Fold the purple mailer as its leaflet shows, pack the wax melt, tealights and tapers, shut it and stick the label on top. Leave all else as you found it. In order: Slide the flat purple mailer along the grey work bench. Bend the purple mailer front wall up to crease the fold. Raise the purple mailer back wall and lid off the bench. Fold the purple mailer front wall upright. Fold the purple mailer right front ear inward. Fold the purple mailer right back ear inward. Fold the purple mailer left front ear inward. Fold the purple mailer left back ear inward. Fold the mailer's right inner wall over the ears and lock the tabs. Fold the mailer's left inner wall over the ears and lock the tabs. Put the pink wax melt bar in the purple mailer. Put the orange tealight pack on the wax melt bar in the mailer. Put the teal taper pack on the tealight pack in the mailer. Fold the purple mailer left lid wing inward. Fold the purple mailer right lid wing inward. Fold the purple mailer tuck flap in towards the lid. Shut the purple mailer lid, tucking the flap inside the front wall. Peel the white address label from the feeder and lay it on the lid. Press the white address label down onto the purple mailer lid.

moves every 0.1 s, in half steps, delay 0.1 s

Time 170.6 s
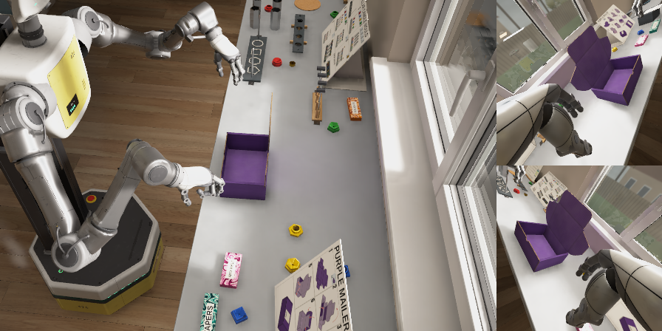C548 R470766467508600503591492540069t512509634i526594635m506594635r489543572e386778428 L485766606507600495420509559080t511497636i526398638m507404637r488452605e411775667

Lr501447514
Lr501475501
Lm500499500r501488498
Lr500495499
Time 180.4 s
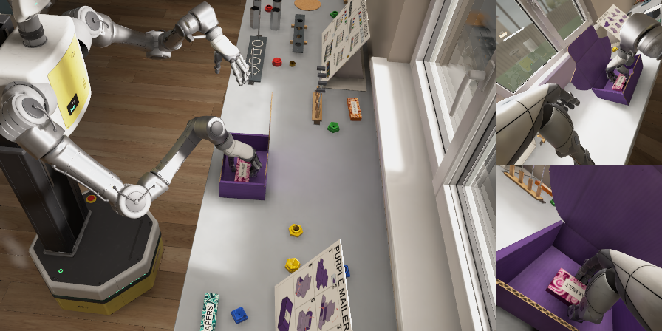C548 R500812534500600500600500493049t513517634i525582635m507582636r489581631e413786476 L485766607507600495420509559104t509510633i525388635m506387635r488387631e411775667

Rt499494500i500507500m500507500r500509500
Ri500507500m500507500r500509500
Rt500497500r500506500
hold
hold
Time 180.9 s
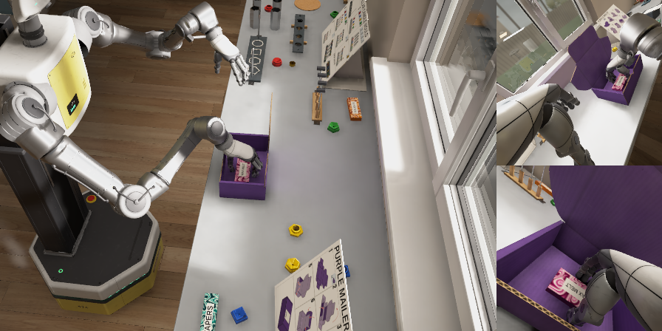C548 R500812534500600500600500493062t512512634i525589635m507589636r489590631e413786476 L485766607507600495420509559104t509510633i525388635m506387635r488387631e411775667

R498494498
R498476498
R498452498
R494422497
R485404490
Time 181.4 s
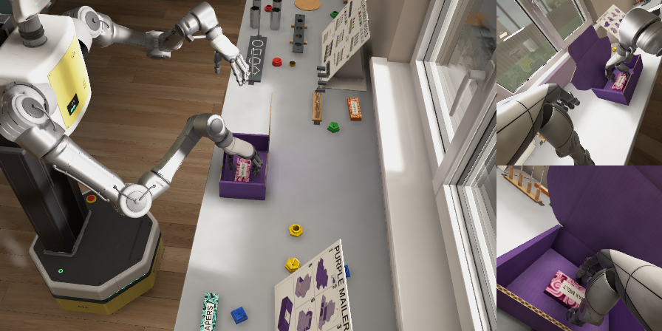C548 R500807534500600500600500493062t512512634i525589635m507590636r489590631e414784476 L485766607507600495420509559104t509510633i525388635m506387635r488387631e411775667

R468410465e513480472
R453432439
R442462416500500500500
R439482406
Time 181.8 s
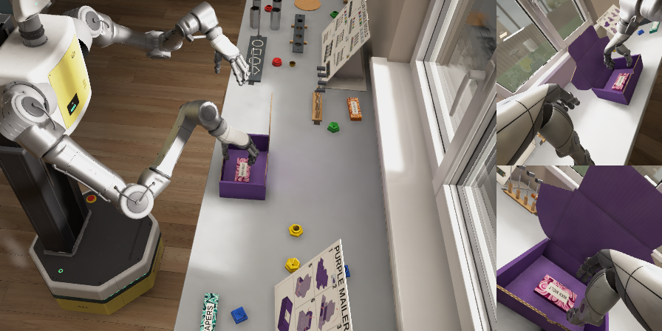C548 R493789525501600500600499493062t512512634i525589635m507590636r489590631e414782467 L485766607507600494420509559104t509510633i525388635m506387635r488387631e411775667

R437496402498500500500
R435500401
R435500401498498500500e433512419
R437500402e429506419
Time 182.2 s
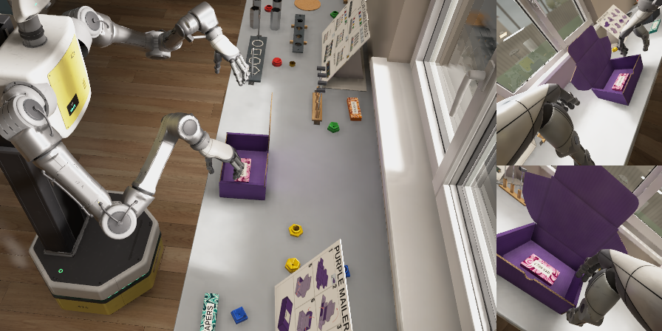C548 R481788506502600500600498493062t512512634i525589635m507590636r489590631e401786452 L485766607507600494420509559104t509510633i525388635m506387635r488387631e411775667

R437500400e425504424
R435500401500500500500t500499500i500501500m500501500r500501500e420502428
R435500403t500498500i500502500m500502500r500502500e416498431
R437500404
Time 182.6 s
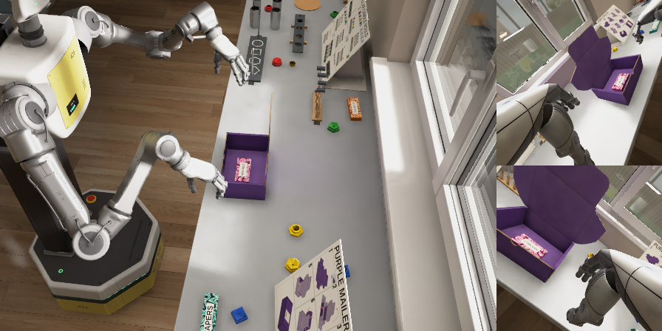C548 R469788488502600500600498494062t512512634i525590635m507590636r489590631e388787440 L485766607507600494420509559104t509510633i525388635m506387635r488387631e411775667

R437500404
R437498404
R437498404500500500500
R437500404498500498500
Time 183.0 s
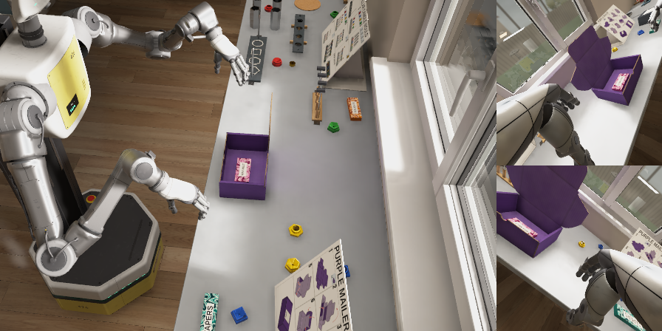C548 R457788468503600500600497494065t512510634i525591635m507591635r489592631e368785427 L485766607507600494420509559104t509510633i525388635m506387635r488387631e411775667

R437500404
R437498404
R439498406500500500500
R439500406
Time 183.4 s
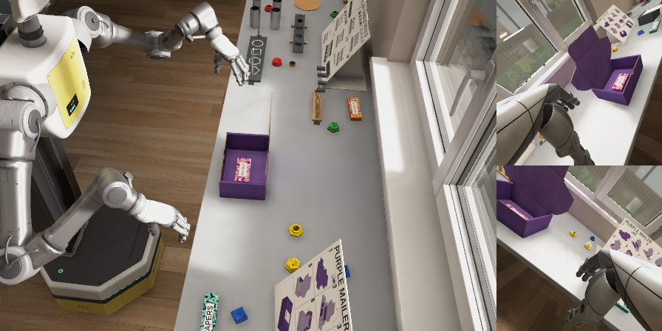C548 R442788445504600500600496495065t512510634i525591635m507591635r489592631e340778417 L485766606507600495420509559104t509510633i525388635m506387635r488387631e411775667

R437500406
R437498404498500498500
R437498406e416474505
R437498406e424476508
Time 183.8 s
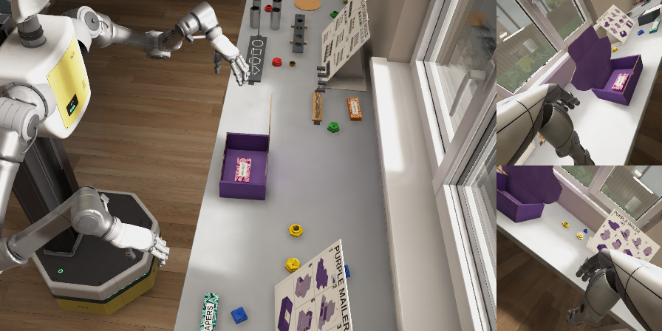C548 R431788428504600500600496495065t512510634i525591635m507591635r489592631e324773415 L485766606507600495420509559104t509510633i525388635m506387635r488387631e411775667

R437498406500500500500
R442498412
R462498444
R486498479498500500500
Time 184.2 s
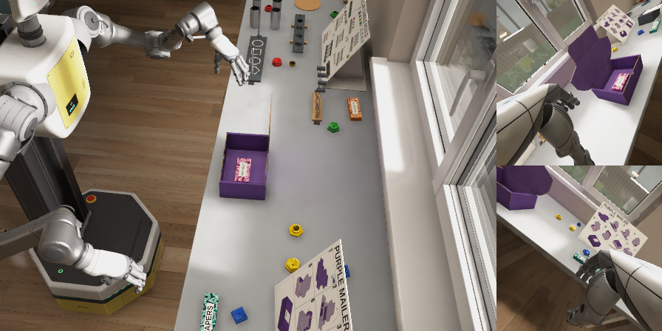C548 R419788408505600500600495495065t512510634i525591635m507591635r489592631e309767417 L485766606507600495420509559104t509510633i525388635m506387635r488387631e411775667

hold
R500498504
hold
hold
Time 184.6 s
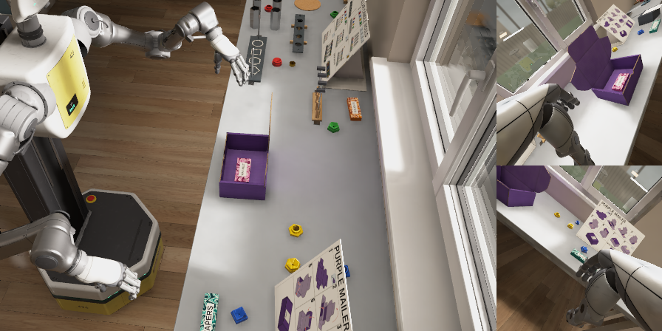C548 R417788405505600500600495495065t512510634i525591635m507591635r489592631e307766417 L486766606507600495420509559104t509510633i525388635m506387635r488387631e411775667

R498500502
R498500504
hold
hold
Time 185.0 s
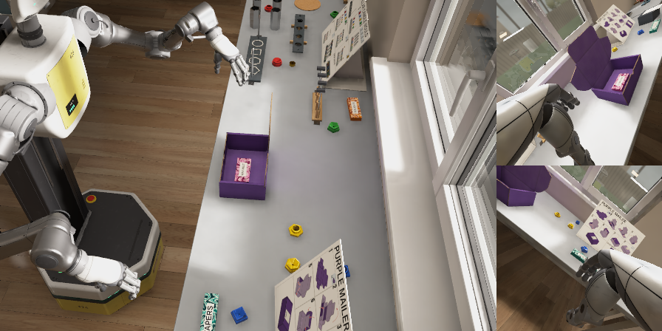C548 R417788406505600500600495495065t512510634i525591635m507591635r489592631e307767417 L485766606507600495420509559104t509510633i525388635m506387635r488387631e411775667

hold
B503500500
B511500500
B523499501
B534499501
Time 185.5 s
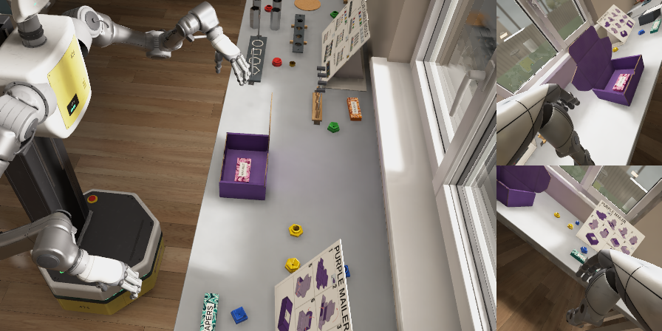C548 R421788405505600500600495495065t512510634i525591635m507591635r489592631e312767417 L489765606508600495420509559104t509510633i525388635m506387635r488387631e415775666

R506502499 B545498501
B553498501
B558498501
B559498501
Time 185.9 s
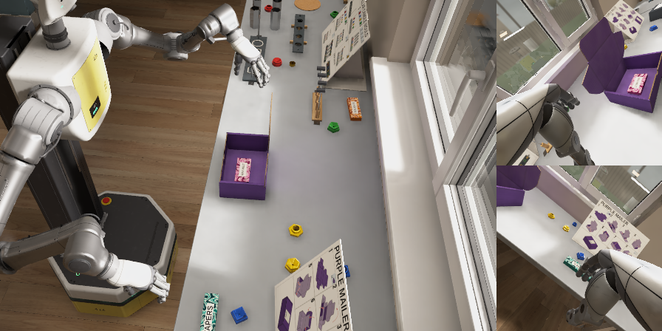C548 R443788402505600500600495496065t512510634i525591635m507591635r489592631e333767413 L510766603507600495419509559104t509510633i525388635m506387635r488387631e435775663

B559498501
B557498501
B551499501
B543499501
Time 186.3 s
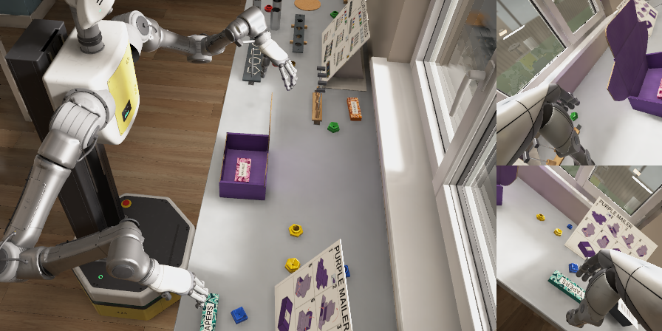C548 R467788399505600500600495496065t512510634i525591635m507591635r489592631e356767410 L534766600507600495419509558104t509510633i525388635m506387635r488387631e458775660

B533499501
B521499501
B509500500
hold
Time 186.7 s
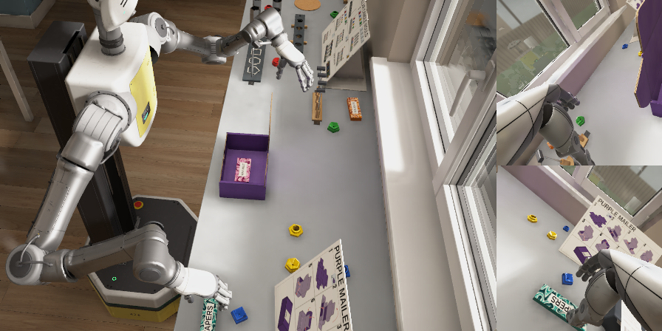C548 R477788398505600500600495496065t512510634i525591635m507591635r489592631e366767409 L544766599507600495419509558104t509510633i525388635m506387635r488387631e468775659

hold
hold
hold
hold
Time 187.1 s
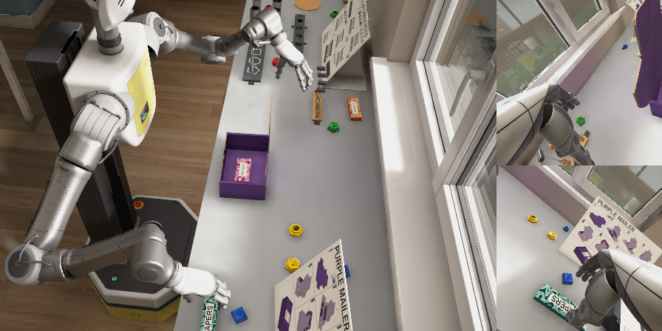C548 R476788398505600500600495496065t512510634i525591635m507591635r489592631e366767409 L543766600507600495419509558104t509510633i525388635m506387635r488387631e468775659

hold
hold
L533512491500484504500t500497501i500503501m500502500r500502500
L572526479503468508500t501493501i500507501m500505500r500505500
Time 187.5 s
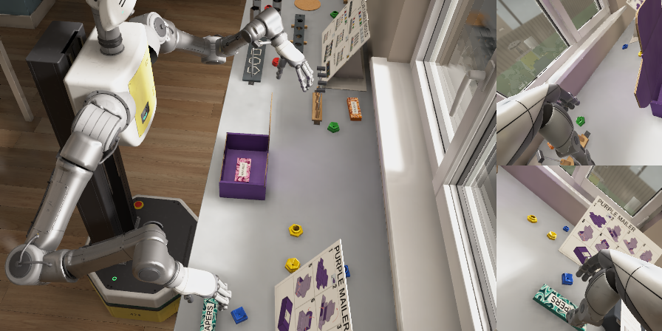C548 R476788398505600500600495496065t512510634i525591635m507591635r489592631e366767409 L543766600507600495419509557104t509510633i525388635m506387635r488387631e468775659

L592534473503462510500t502490501i500509501m500508500r500508500
L590534473505462508500t502489500i500510500m500510500r500510500
L588532473505462508500t501491499i500509499m500511500r500511500
L586530473503462508500t501492500i500509499m500511500r500511500
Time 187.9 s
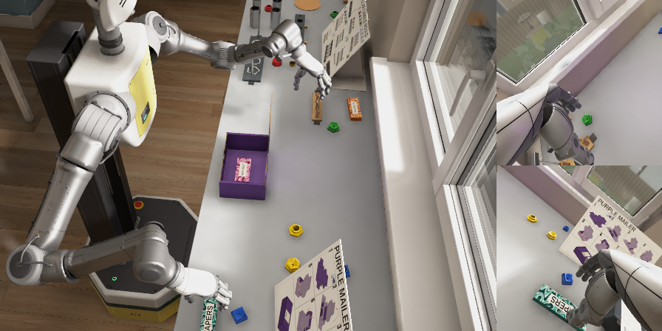C548 R477788398505600500600495496065t512510634i525591635m507591635r489592631e366767409 L564774594499600499405500531079t511496634i524402636m506399635r488399631e482773646

L588534475503462506500t501496500i500509500m500511500r500510500
L591540481505464506500t501495500i500504500m500505500r500505500
L588548491504472504500i500503500m500504500r500504500
L583554502502478500500t501496500
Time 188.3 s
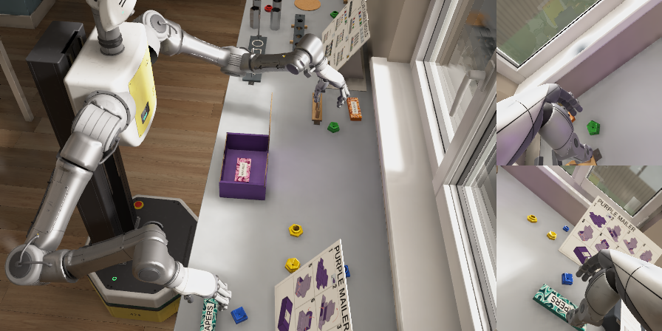C548 R477788398505600500600495496065t512510634i525591635m507591635r489592631e366767409 L582783590493600500400493507065t512490634i524409635m506409635r489408631e492769632

L576562516t500495500i500504500m500503500
R498500502 L571564529500494496500t500499500i500501500m500501500
R496514498 L563564546
R495530492500502500500 L558556558
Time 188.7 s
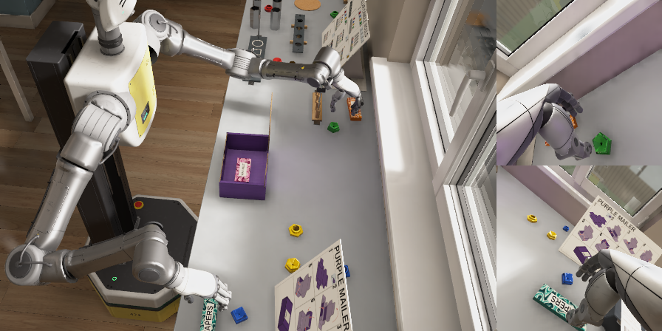C548 R476789398505600500600495496065t512510634i525591635m507591635r489592631e366767410 L598796595493600499400493500060t512487634i524411635m506411636r489410631e496767627

R493540489 L548542576
R493542491 L539528590
R491542491500502500500 L532518599502500498500
R493536491 L526514596500500500500
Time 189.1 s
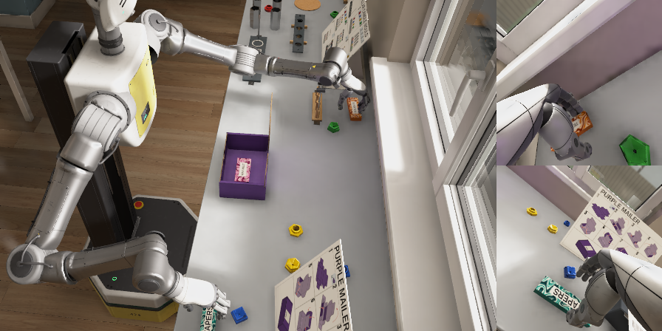C548 R475798396505600500600495495065t512510634i525591635m507591635r489592631e364771413 L607803612493600500400493501061t512488634i524411635m506411636r489410631e499762629

R495522494 L514506561500500500500
L505500526
hold
hold
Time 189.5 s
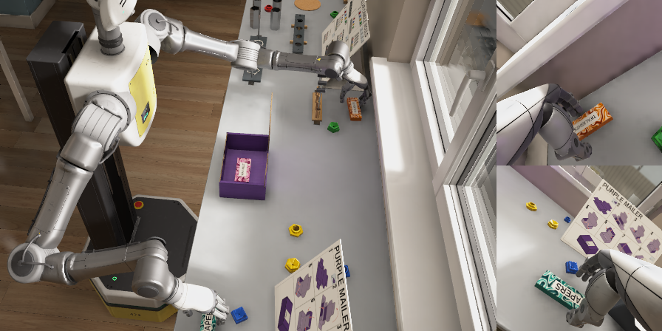C548 R475801395505600500600495494065t512510634i525591635m507591635r489592631e364772414 L609804620493600500400493501061t512488634i524411635m506411636r489410631e500759630

hold
R498498502 L498500500
R502512502500502498500t501504500i500496500m500496500r500496500 L504508498
R510538501500504498500t501505500i500494500m500495500r500495500 L512522495
R512552501t501505500m500495500r500495500 L516530494500502500500t501497500i500503500m500504500r500503500
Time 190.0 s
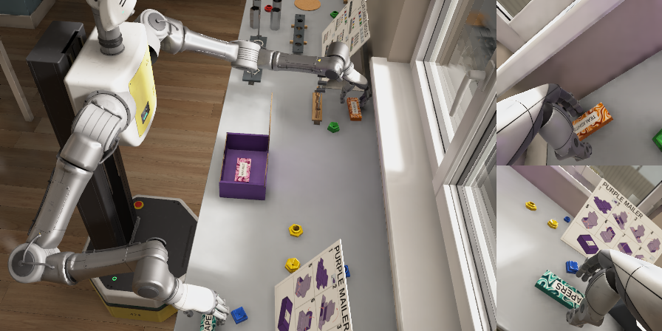C548 R476805395506600500600494493059t512513634i525588635m507588636r489589631e365774415 L610806619493600500400493501061t512488634i524411635m506411636r489410631e501759628

R506546501t501504500i500495500m500495500r500495500 L512530499t501495500i500505500m500505500r500505500
R500530502t501504500i500495500m500495500r500495500 L504524500m500505500r500505500
R496514502t501504500i500495500m500495500r500495500 L498514502t501496500i500505500m500505500r500505500
R498504502t501504500i500495500m500495500r500495500 L496506502t501496500i500505500m500505500r500505500
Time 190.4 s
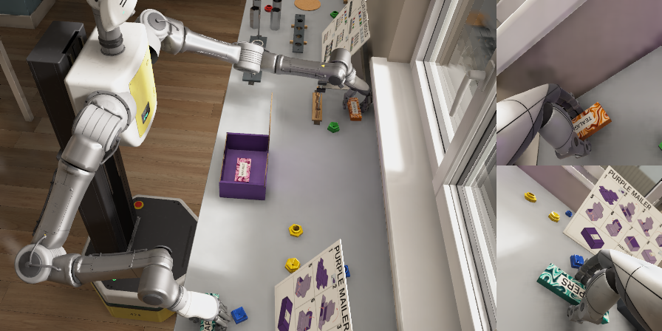C548 R477812395506600500600494493048t513518634i525582635m507582636r489583631e365777418 L612812619493600500400493501050t513483634i524416635m506417636r489415631e503758624

R498500502t501504500i500496500m500495500r500495500 Li500505500m500505500r500505500
Rt501504500i500496500m500495500r500495500 Lt501496500i500505500m500505500r500505500
Rt501504500i500496500m500494500r500495500 Lt501496500i500505500m500505500r500505500
Rt501504500i500496500m500494500r500495500 Li500505500m500506500r500505500
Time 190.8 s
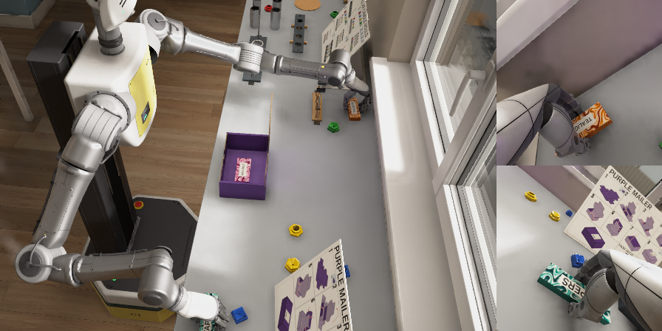C548 R477813395506600500600494493038t514522634i525577635m507576636r489577631e365777418 L612812619493600500400493501041t514480634i524422636m506422636r489422631e502758624

Rt500499500i500496500m500500499r500495500 Lt500499500i500501500m500501500r500506500
Rt500501500i499500500m500499499r499500500 Lt500493499i500502499m500501499
Rt501507499i500499500m500498499r500499500 Lt501487498i500504499m500502499r500502500
Rt501513498i500496499m500496499 Lt501485498i500506499m500503499r500502499
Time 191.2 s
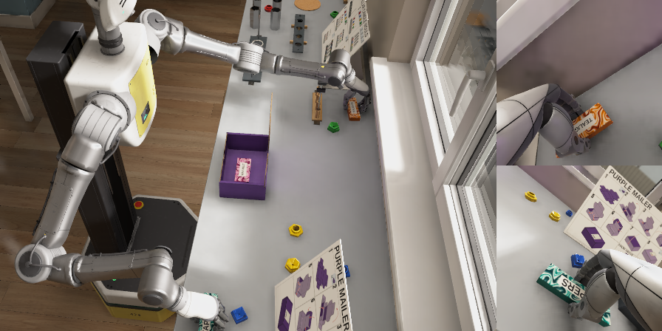C548 R477813395506600500600494493038t514521634i525575635m507575635r488575632e365777418 L612812619493600500400493501040t514480634i525423635m506423636r489425632e502758624

R498492502t501515497i500494498m500495499 L496492502t501485498i500507499m500504499
R498480502t501513498r500498499 L496480502t501486498m500505499
R496462502t501513498i499494499m500494499r500497499 L487466487500500498500t501487498
R494442503t501513498 L466454463499500494500t501487498
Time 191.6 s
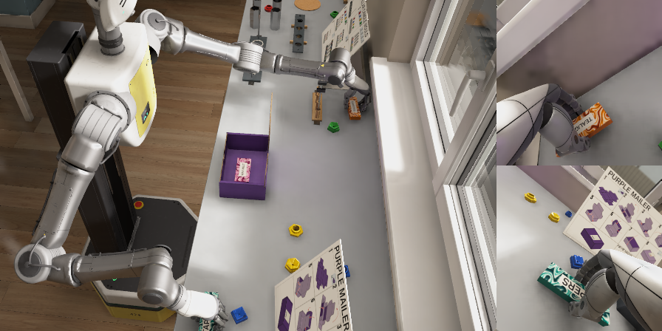C548 R477809395506600500600494493035t514523634i525575635m507574635r489575631e365776417 L611809618494600500400494501038t514478634i525424635m506424636r489424632e501759626

R496430500t501513498r500498500e508476475 L452450443499500492500t501487497
R498426502t501513498e513474473 L451450431497500494500t501486497
R506428501t501513497e519472470 L454456426498500498500t501486497
R515430505t501513497e527472467 L456458424498500498500t501487498
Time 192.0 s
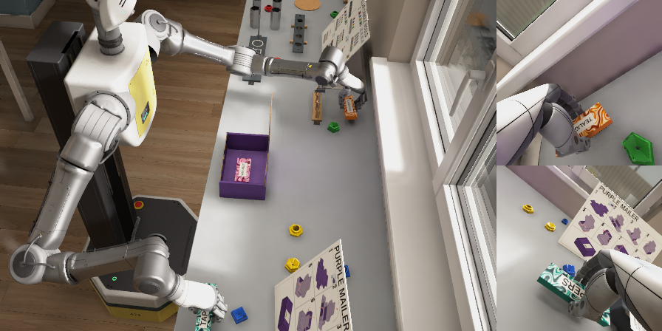C548 R477795395506600500600494493035t514523634i525574635m507574636r489575632e366770412 L602799604499600500400499501038t514478634i525424635m506424636r489424631e495767630

R526436513t501513497r500497499 L458452428t501487498
R537448526t501513497 L459442436500500500500t501487498
R548462533t501513497 L467428451t501486498e513484491
R552474539t501513498r500498499 L475416470t501486498
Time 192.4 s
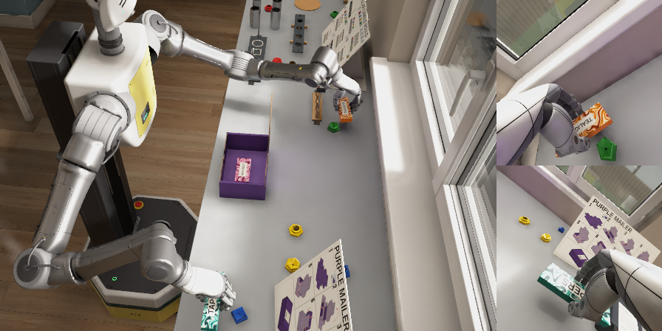C548 R484784399505600500600495492035t514523634i525574635m507574636r489574631e375767406 L594787591500600500400500501038t514478634i525424635m506424636r489424631e495769628

R554478541t501513498 L485406491498500504500t501486498
R555482545500500500500t500513498 L490402505t501486497
R544484534t500514497r500499500 L482406516500502504500t501486497
R520490518t500514497 L464416524t501486497
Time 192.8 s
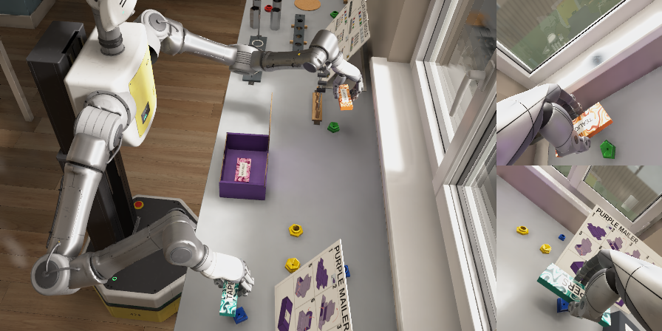C548 R496781407505600500600495492035t514523634i525574635m507574636r489574631e387766402 L591768591498600500400498501038t514478634i525424635m506424636r489424631e499761629

Rt500514497 L443438530500502502500t501487498
Rt500513498 L423468534500504500500t501487498
R498498502t500513498 L411494535500504500500t501487498
Rt500513498 L409510535500504500500t501486498
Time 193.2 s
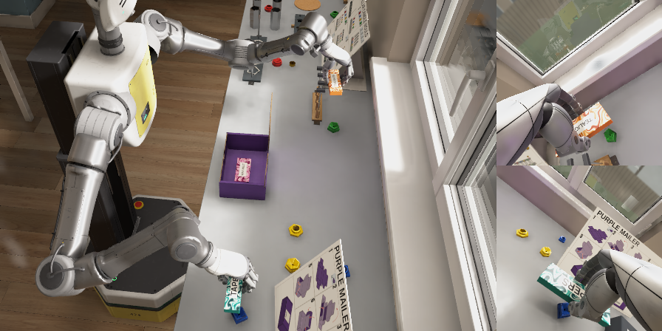C548 R496781408505600500600495492035t514523634i525574635m507574636r489575631e387766402 L577760597499600500400499503038t514478634i525424635m506424636r489424631e494764637

Rt500513498 L409514533500506500500t501486498
Rt500513497 L409514533500506500500t501486497e442524566
Rt500513497 L426510528500504500500t501486497e451504567
Rt500513497 L459506516t501486497i499507498e474496541
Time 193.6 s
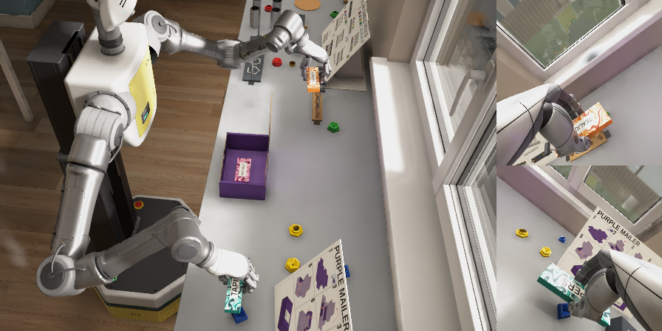C548 R496781407505600500600495492035t514523634i525574635m507574636r489575631e387766402 L561763602501600500400501507038t514478634i525424635m506424636r489424631e485769645

Rt500513498 Lt501487498
Rt500513498 Lt501487498
Rt500513498 Lt501486498i499507499
Rt500513498 Lt501486498m500504499
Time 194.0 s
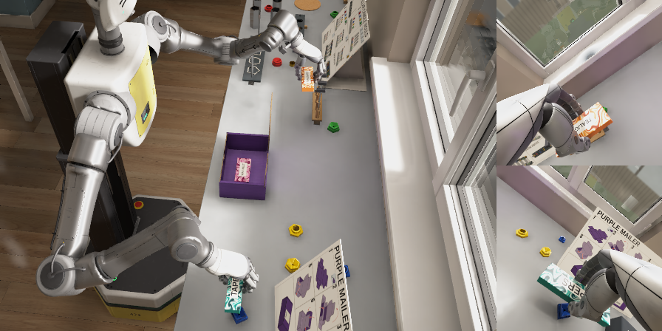C548 R496781407505600500600495492035t514523634i525574635m507574636r489575631e388766402 L559764603500600500400500507038t514479634i525424635m506424636r489424631e482769650

Rt500513497 Lt501486498
R496494502t500513497m499494498 L496498504t501486497
Rt500513497 Lt501486497
Rt500513498 L498498502t501486497
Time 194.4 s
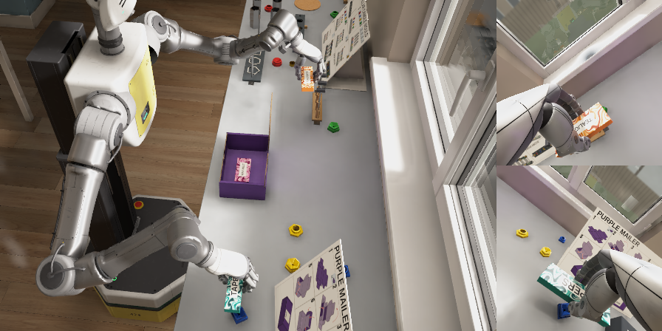C548 R496781408505600500600495492035t514523634i525574635m506574636r489575631e387766402 L558763604500600500400500507038t514478634i524424635m506424636r489424631e482769651

Rt500513498 Lt501487497
Rt500513498 Lt501487498
Rt500513497 Lt501486498 B499500500
Rt500513497 Lt501486498 B493500500
Rt500513497 Lt501486498 B481500500
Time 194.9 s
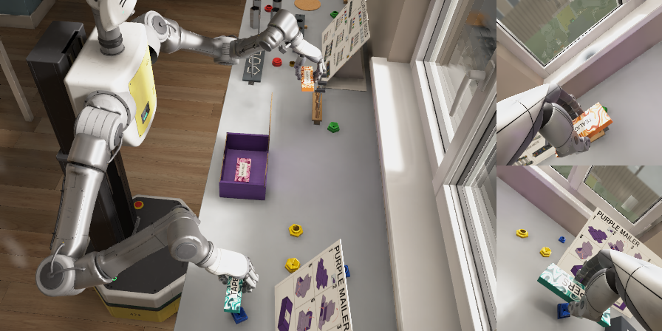C548 R496781408505600500600495492035t514523634i525574635m506574635r489574631e386766402 L558764604500600500400500507038t514478634i524424635m506424636r489424631e481769651

Rt499513498 Lt501486497r500502500 B466501500
Rt499513498 Lt501486497 B454501500
Rt499513498 Lt501486497 B445501500
Rt499513497 Lt501487497 B438501500
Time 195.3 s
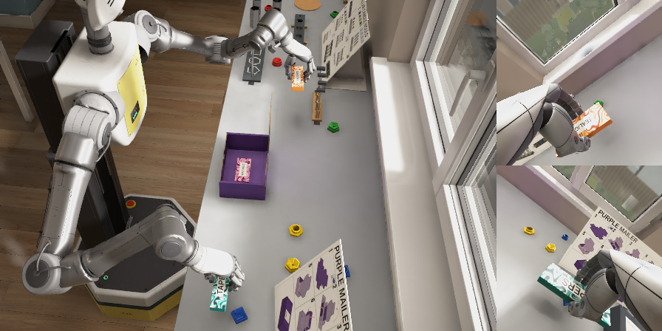C548 R481780409505600500600495492035t514523634i525574635m506574635r489574631e368766404 L543763605500600500400500507038t514478634i524424636m506424636r488424632e463769653

Rt499513497 Lt500487497r500503499 B436501500
Rt499513497 Lt500486498 B437501500
Rt499513498 Lt500486498 B441501500
Rt499513498 Lt500486498 B449501500
